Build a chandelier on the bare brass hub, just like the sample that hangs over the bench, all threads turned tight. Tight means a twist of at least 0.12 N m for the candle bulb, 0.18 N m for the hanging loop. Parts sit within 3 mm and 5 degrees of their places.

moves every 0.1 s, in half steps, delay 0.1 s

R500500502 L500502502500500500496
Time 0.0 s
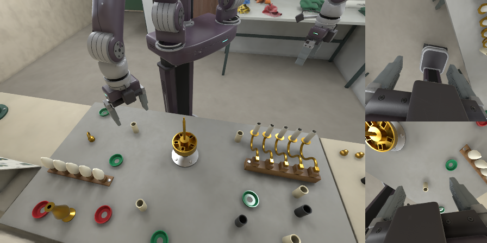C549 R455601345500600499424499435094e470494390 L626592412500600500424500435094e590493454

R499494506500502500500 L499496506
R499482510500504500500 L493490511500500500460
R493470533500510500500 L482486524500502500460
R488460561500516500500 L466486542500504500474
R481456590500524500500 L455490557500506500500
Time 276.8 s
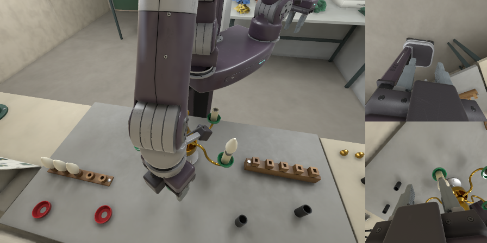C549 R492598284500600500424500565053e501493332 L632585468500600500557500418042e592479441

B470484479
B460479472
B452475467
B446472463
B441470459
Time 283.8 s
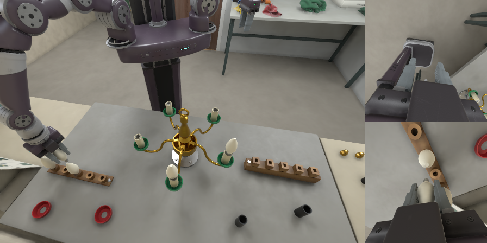C549 R381640330500600499457499410033e399531368 L576585477500600500526500403042e530479465

R577450591502408498500
R579456589502404498500
R581460586502402498500
R584462582500400498500
R588462578500402500500
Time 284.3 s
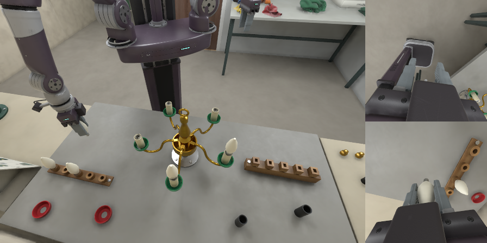C549 R401627353500600498537498407033e409509379 L576585477500600500526500403042e530479465

R594462573500408500500
R599464571500414498500
R605466564502424498500
R606466558502434498500
R610468552500440498500
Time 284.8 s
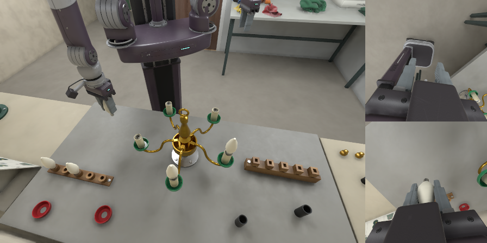C549 R426617370500600498591499458033e426496390 L576585478500600500526500403042e530479465

R613468545500442498500
R616470537500440500500
R620472530500438500500
R621474528500440498500
R621478524502442498500
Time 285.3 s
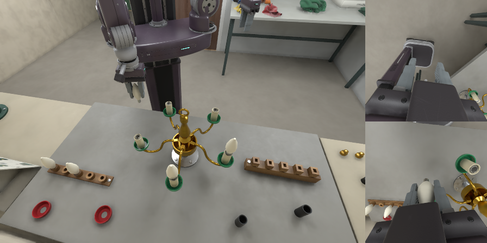C549 R452610380499600496600501505033e444488403 L577585478500600500526500403042e530479465

R612486517502450498500
R600494512502460498500
R571506507502474498500
R541512504502486498500
R516510500
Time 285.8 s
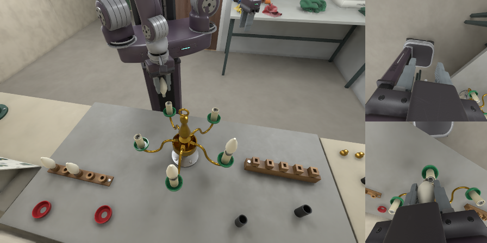C549 R480607385500600497590501544033e457488408 L577585478500600500526500403042e530479465

R504506500500498498500
hold
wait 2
R500502500
hold
R498502498
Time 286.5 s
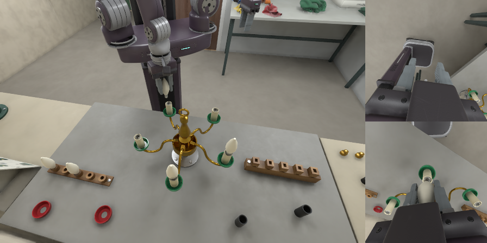C549 R481608385501600497589500545033e459489408 L577585478500600500526500403042e530479465

hold
hold
hold
R501508494
R507516489
R509522487498500498500
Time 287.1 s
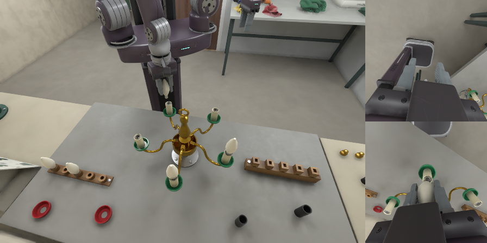C549 R481608384501600497589500545033e459489407 L577585478500600500526500403042e530479465

R507522487
R503518492
R500514496
R498512500
R498512500
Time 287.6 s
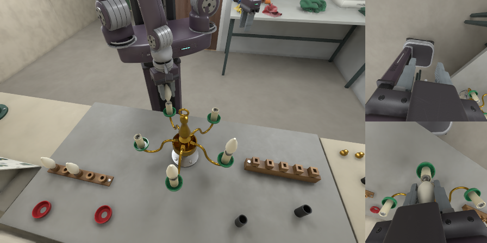C549 R483612382502600496589500545033e462493404 L577585478500600500526500403042e530479465

R498510500
R498508500
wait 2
R500502500
hold
R498502500500500500505
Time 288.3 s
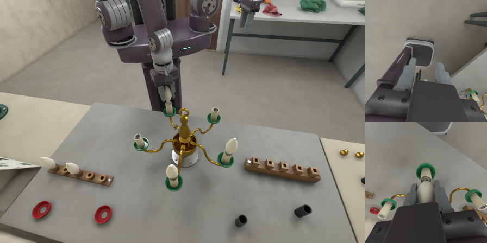C549 R483614382502600496589500545033e463494403 L577585478500600500526500403042e530479465

R498506500
R500510500
R500510500
R498510498500504500500
R498508498500526500500
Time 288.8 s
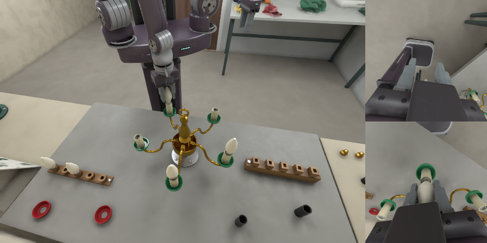C549 R483616382502600496589500545033e464495402 L577585478500600500526500403042e530479465

R498506498500554498500
R500506498502586498500
R498506498502608498500
R498506498502618498500
R498506498502622498500
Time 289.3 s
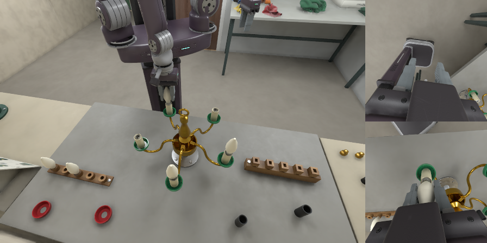C549 R483616382502600496598497480033e463495402 L577585478500600500526500403042e530479465

R498506500502622498500
R498506500502622498500
R498506500504622498500
R500506500504622498500
R500506500504620498500
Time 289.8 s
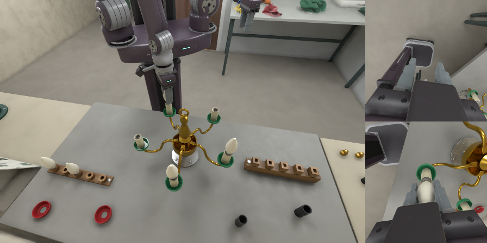C549 R483616382501600496538496408033e463496403 L577585478500600500526500403042e530479465

R498506500504620498500
R498506500504622498500
R500506500504622498500
R500506500504622498500
R500506500502622496500
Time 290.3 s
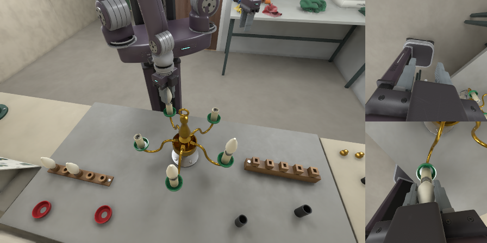C549 R483616382501600498428499430033e463497403 L577585478500600500526500403042e530479465

R500506500502622496500
R500504498502622496500
R500504498502622498500
R500506498502622498500
R500506498502620498500
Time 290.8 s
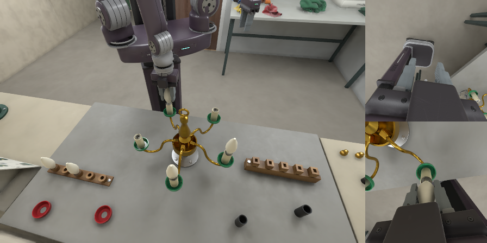C549 R483616382502600498402503521033e462497403 L577585478500600500526500403042e530479465

R498506498502622496500
R498506496502622496500
R498506496502622498500
R498506496502622498500
R498506498502618498500
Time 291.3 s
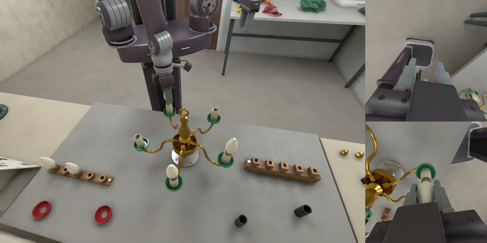C549 R483616382503600496483504599033e462496403 L577585478500600500526500403042e530479465

R500506498502600498500
R500506498502576498500
R500506498502542498500
R500506496502516500500
hold
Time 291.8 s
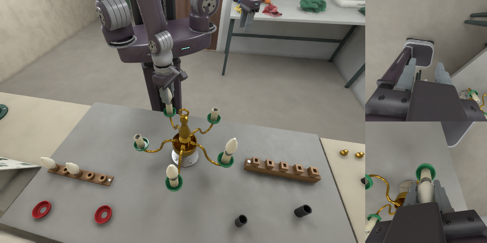C549 R483616382503600495548503588033e462497404 L577585478500600500526500403042e530479465

hold
R500502498
hold
hold
hold
